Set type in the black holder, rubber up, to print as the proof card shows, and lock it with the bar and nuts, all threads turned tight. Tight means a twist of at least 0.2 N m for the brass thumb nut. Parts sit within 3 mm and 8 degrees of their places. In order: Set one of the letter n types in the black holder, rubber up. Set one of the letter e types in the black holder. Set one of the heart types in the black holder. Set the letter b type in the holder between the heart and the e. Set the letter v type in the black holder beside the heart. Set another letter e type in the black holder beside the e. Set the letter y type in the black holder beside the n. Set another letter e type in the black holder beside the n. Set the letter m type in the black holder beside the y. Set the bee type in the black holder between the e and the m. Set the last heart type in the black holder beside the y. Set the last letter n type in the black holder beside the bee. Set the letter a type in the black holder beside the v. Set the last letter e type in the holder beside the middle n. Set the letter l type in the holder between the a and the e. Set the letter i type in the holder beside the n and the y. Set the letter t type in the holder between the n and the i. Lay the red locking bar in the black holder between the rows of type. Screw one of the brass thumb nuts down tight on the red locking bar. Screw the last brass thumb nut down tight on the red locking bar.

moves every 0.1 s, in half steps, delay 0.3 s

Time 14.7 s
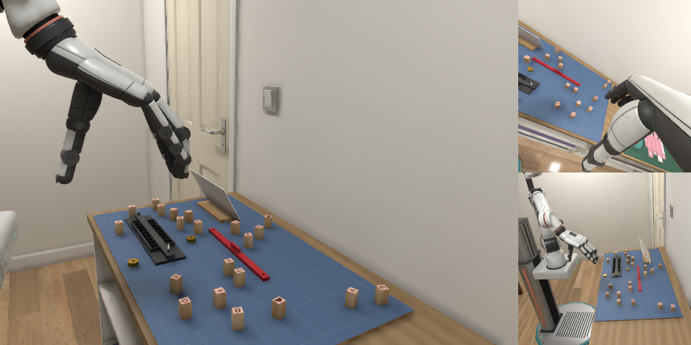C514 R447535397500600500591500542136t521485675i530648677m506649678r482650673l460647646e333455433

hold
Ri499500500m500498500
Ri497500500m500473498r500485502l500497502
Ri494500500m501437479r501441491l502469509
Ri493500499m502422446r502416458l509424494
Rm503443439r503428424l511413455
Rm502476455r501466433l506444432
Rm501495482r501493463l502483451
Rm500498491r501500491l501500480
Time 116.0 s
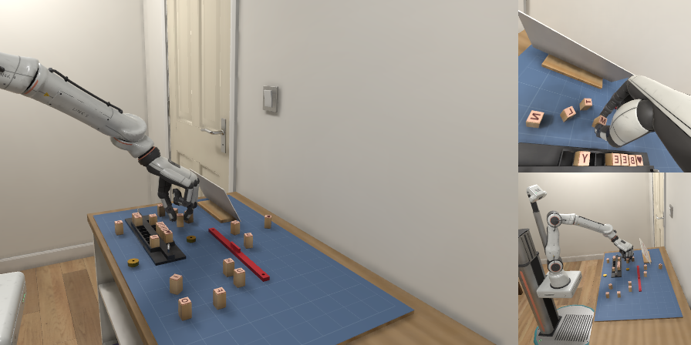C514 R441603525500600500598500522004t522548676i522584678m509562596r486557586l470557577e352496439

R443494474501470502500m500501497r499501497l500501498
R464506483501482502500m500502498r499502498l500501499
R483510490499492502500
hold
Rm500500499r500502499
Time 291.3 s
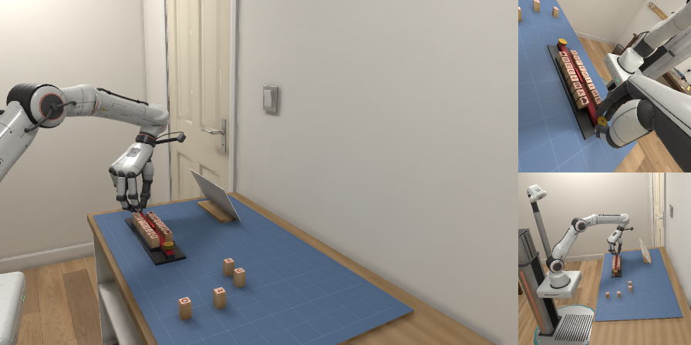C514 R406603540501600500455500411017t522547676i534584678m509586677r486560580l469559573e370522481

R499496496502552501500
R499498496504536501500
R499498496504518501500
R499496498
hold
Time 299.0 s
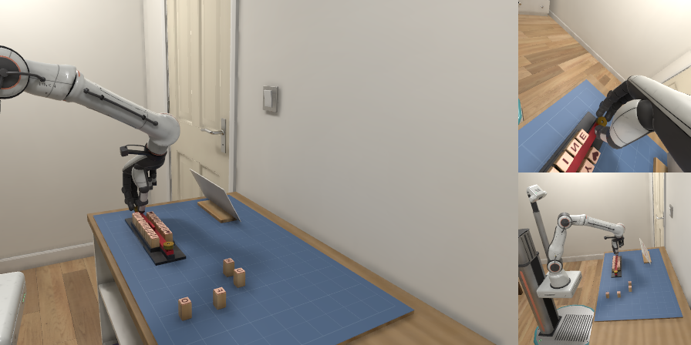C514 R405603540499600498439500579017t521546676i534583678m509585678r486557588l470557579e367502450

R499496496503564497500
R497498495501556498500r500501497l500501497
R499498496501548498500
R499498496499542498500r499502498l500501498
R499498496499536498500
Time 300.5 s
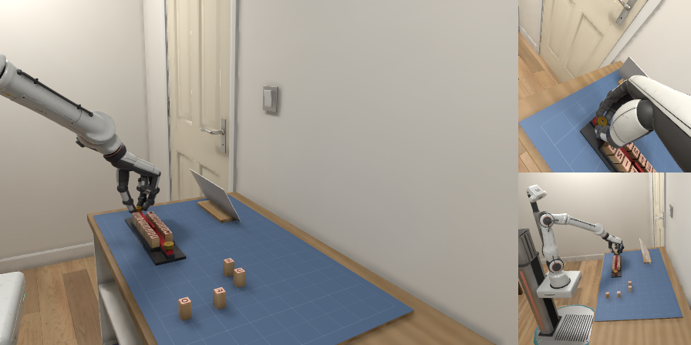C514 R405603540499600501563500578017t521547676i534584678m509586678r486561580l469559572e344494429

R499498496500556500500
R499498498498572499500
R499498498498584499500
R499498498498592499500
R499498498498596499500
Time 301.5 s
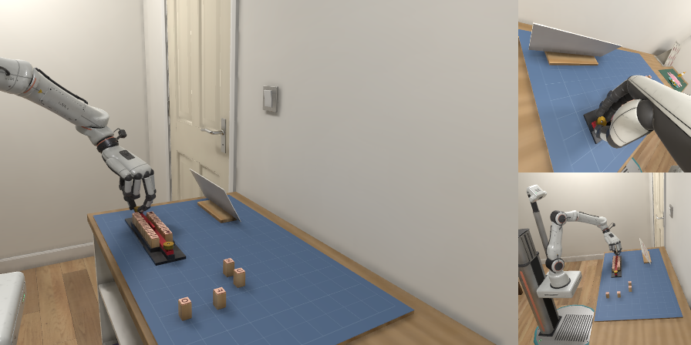C514 R405603540500600502590501456017t521547676i534584678m509586678r486561580l469559572e348499453

R501498498501598502500
R501498498501596502500
R499498498499598502500
R499498498501598502500
R501498498501596502500
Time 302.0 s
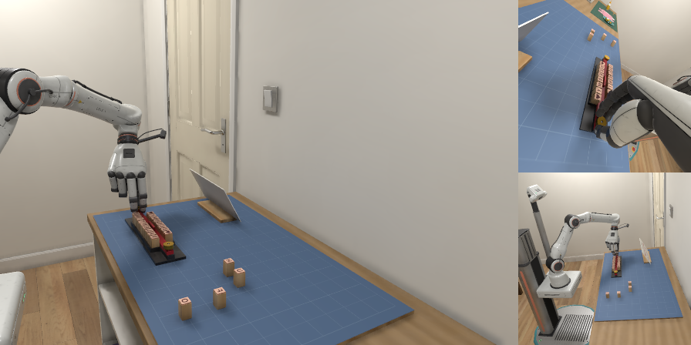C514 R406603540501600501519501402017t521546676i534584678m509585678r486561580l469559572e359513475

R501496496501592502500
R501496496502588501500
R499496496502578501500
R499496496502568501500
R499496498502552501500
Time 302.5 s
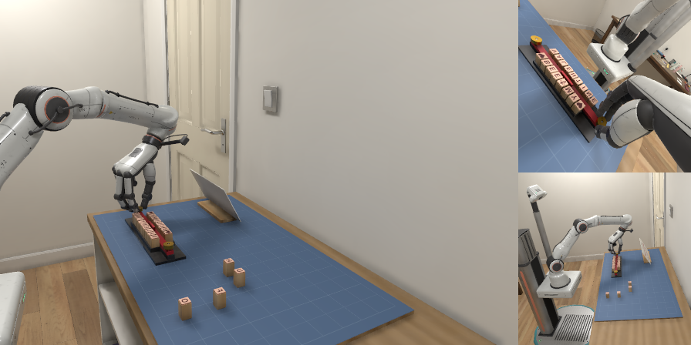C514 R406603540501600499434500425017t521546676i534584678m509585678r486561580l469559572e372522481

R499496496504536501500
R501496496504520501500
R499496498
Rt503510497m500493498
R499496498t502508498i499494498m500494498
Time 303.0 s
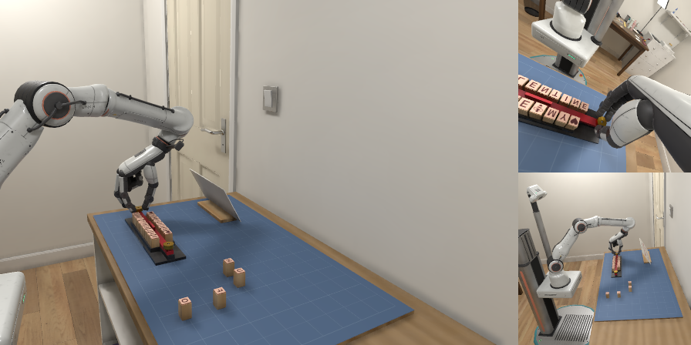C514 R406603540500600499406500467017t521546676i534584678m509585678r486561580l469559572e377519474

Rt502507498i499495498m500495498
Rt500503499i500498499m500498499
R501494498t499500500i500501500m500501500
R501492498t499499500i500501500m500501500
R499492498500498500500t500498500i499502500m500502499
R499488498500490500500t500497500i499502500m500502499
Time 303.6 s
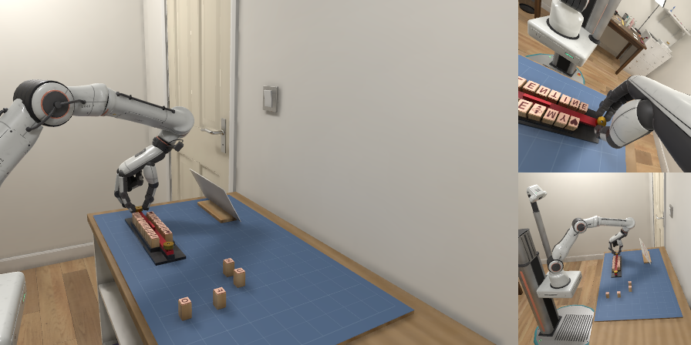C514 R406603540500600500405500467019t521545676i534585678m509586679r486561580l469559572e377519473

R499484498500478500500t500494500i500507500m500506499r500499502l500499502
R498484499500458500500t500490500i500512500m500510500r500500505
R498488499499440498500t500493500i500510500r500499506l501497507
R498492499498430499500r500495507l501498504
R498494499498424499500r500496506l501498508
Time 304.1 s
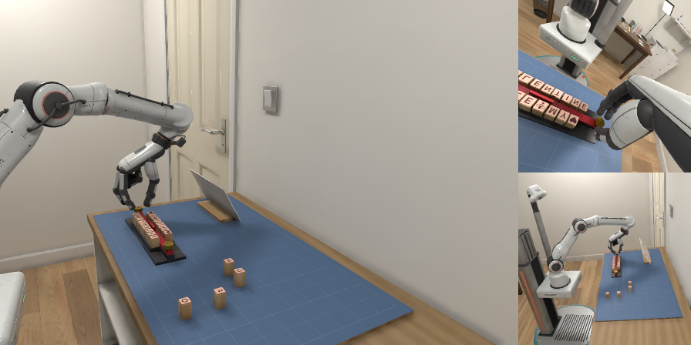C514 R406600540500600501410500456029t521541676i534590678m509591678r486561581l469559573e377519474

R496498501498416499500r500498506
R496500499498408499500t501500500r500501505l501499506
R498500499498402499500r500500503
R498498499498402499500r500500502
R495498497498402499500
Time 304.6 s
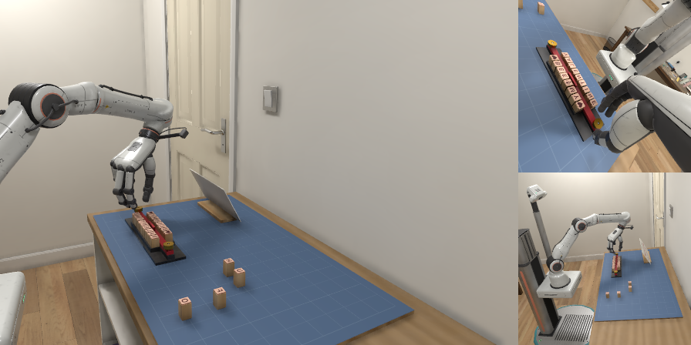C514 R406598540500600501462501407042t521535676i534598678m509598678r486557591l470556582e370521480

R495498497499402498500
R498498499501402498500
R498496499501402498500
R497496497501402498500
R495498497501402498500
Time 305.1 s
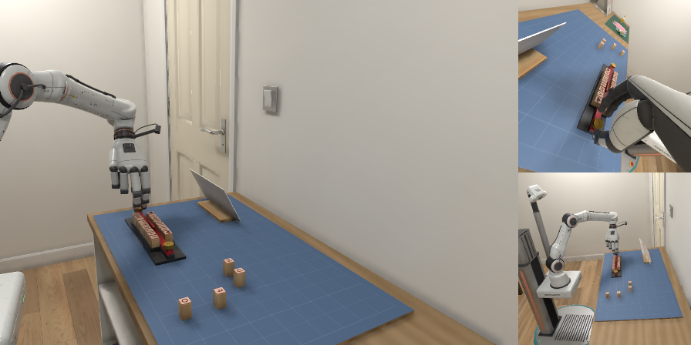C514 R406599540499600501552501414042t521535676i534598678m509598678r486557594l470555585e357510472

R495498497501404498500
R497498497502404499500
R497498495502402499500
R497498495502406499500
R497498495504420499500
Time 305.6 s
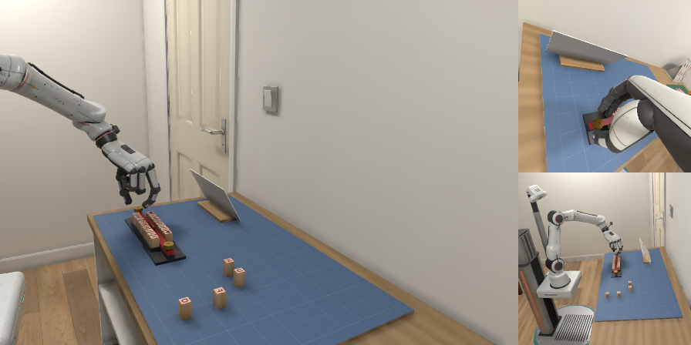C514 R405599540499600500600501490042t521535676i534598678m509598678r486557594l470555585e347497448

R499498496504434501500
R499496496502446501500
R501496498502456499500
R501498498504462501500
R501500498502466501500
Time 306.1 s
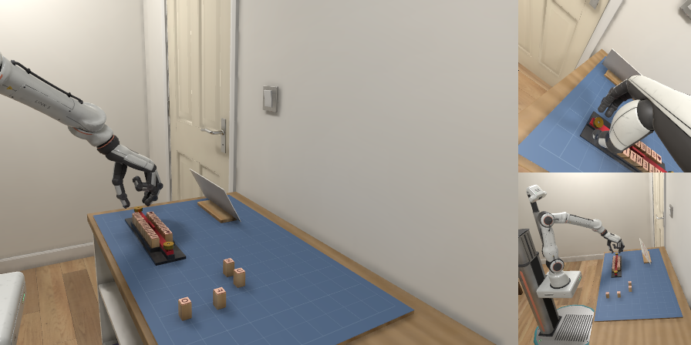C514 R405599540499600499578501562042t521535676i534598678m509598678r486557594l470555585e343494430

R501498498502470501500
R501498498502470501500
R501498498502470499500
R501500498502470499500
R499500496501468502500
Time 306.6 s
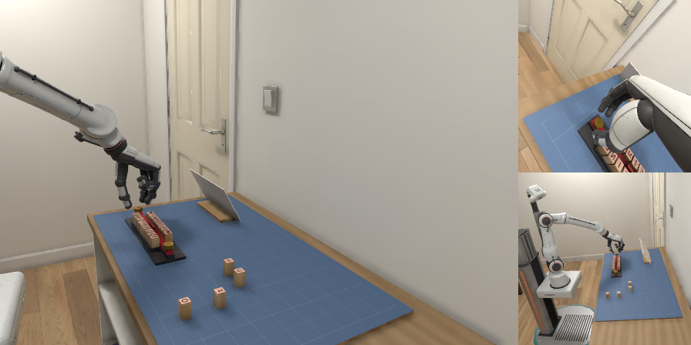C514 R405598540500600500553501585042t521535676i534598678m509598678r486557594l470555585e343494428

R501500498501466502500
R501498498501462502500
R501498498501456502500
R499498498501452502500
R501498498501448502500
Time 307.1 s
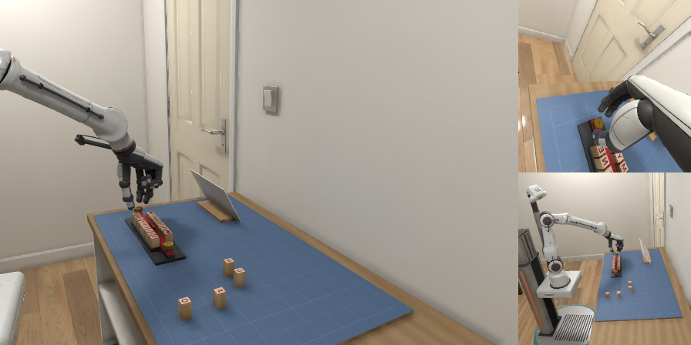C514 R405598539500600500524500597042t521535676i534598678m509598678r486557594l470555585e345494430

R501500498501456502500
R501500498501468502500
R499500496501482502500
hold
hold
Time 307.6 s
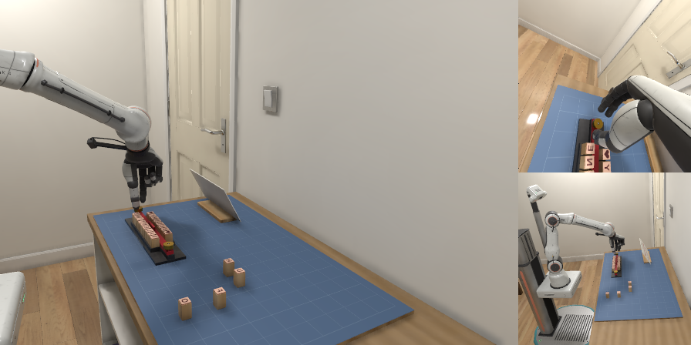C514 R405598540500600500481500598042t521535676i534598678m509598678r486557594l470555585e352495436

hold
R501512498t500505500i500494500m500494500
R501522498t500510500i500488500m500489500
R499522498t500511500i500487500m500488500
R499512498t500510501i500488500m500488500
Rt500509501m500498500
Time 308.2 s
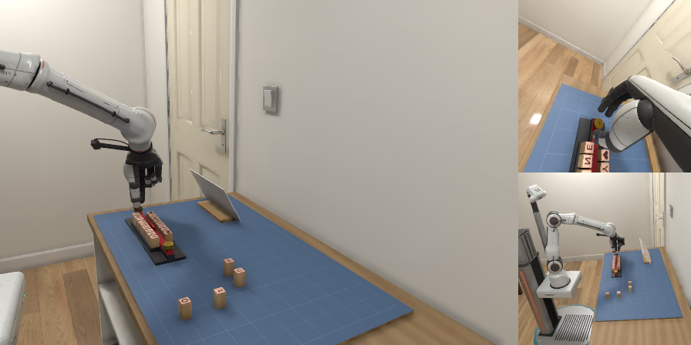C514 R405599540499600500476499597040t521536676i534597678m509597678r486557594l470555585e354496438

R499502496500502500500t500504498i499496498m499497498
R499502496500514500500t502519492i498490495m499490494r500501497l500501497
R499502496500528500500t503531486i496484493m499483492r500500496l501500496
R499500496499540498500t504533486i497483493m499483492r500500496l501501496
R497498497499546498500t504534486i496482493m499482492r500500496l501501496
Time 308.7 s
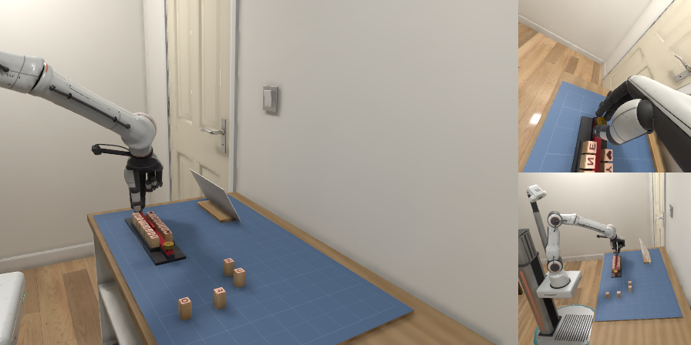C514 R405602540499600501477499597018t521546678i534585679m509587679r486557594l470555585e355496439

R499498498500546500500r499500496l501501496
R499500498500542500500i496481493r499500496
R499500496499538498500t504534486r500501496l500501497
R499500496501532498500r500501496l500501497
R499500498501528498500
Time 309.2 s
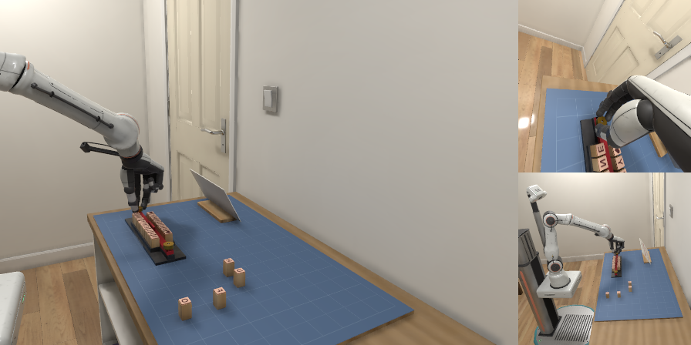C514 R405603540499600500513500599015t521549675i534584678m508586677r486557587l470557579e349494433

R499500498499526498500t504533486r499501497l500501497
R499500498499526498500
R499500498499526498500
R499500498500524500500r500502498l500501499
R499500498500526500500
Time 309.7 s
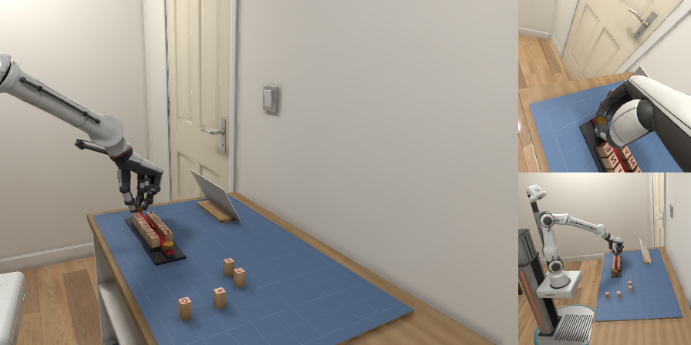C514 R405603540499600500543500590015t521549675i534584678m508586677r486558582l470558574e345494430

R499500498500526500500
R499500498500528500500
R499500498500532500500
R499500498499536498500
R499502498498542499500
